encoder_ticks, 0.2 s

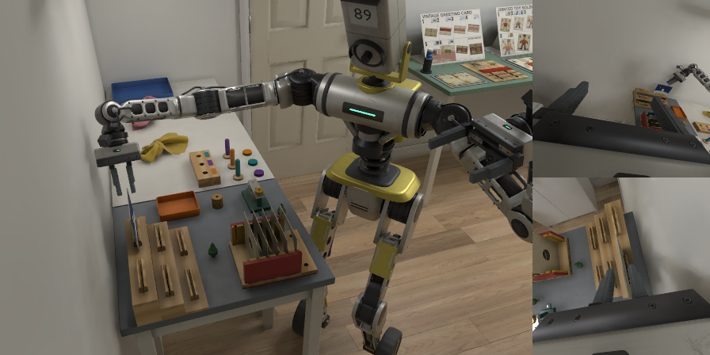R joints 74 51 -47 40 -90 91 -65, 572 -457 228, 30 44 -85, 78 -62 -5, 25. L joints 38 53 25 121 -86 86 1, 407 299 500, 76 -61 -23, -62 -78 1, 110. Torso joints 424. Base. Camera 1175 406 919, -69 -47 -55, -56 83 0
2895,2630,1515,2506,1026,3085,1310,25,2485,2652,2335,3428,1065,3024,2059,110,424,0,0,2048

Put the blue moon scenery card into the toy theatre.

2872,2634,1516,2526,1030,3065,1313,25,2485,2652,2333,3428,1065,3024,2060,110,424,0,0,2048
